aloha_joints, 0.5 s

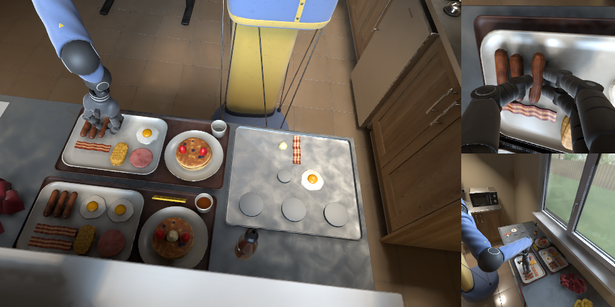R joints 95 81 -121 117 -75 -21 40, 491 -633 36, -3 -22 -98, 8 97 -22, 12, tips 0 -18 177, 15 16 178, -15 16 178. Torso joints 751. Base. Camera 1116 -227 938, -51 6 -86, -1 100 7
[1.651, 1.418, -2.106, 2.037, -1.304, -0.360, 0.702, 0.08, 0.000, -0.018, 0.177, 0.015, 0.016, 0.178, -0.015, 0.016, 0.178, 0.751, 0.000, 0.000, 0.000]

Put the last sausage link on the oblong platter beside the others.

[1.652, 1.418, -2.104, 2.041, -1.307, -0.360, 0.705, 0.17, 0.000, -0.025, 0.177, 0.015, 0.023, 0.178, -0.015, 0.023, 0.178, 0.751, 0.000, 0.000, 0.000]
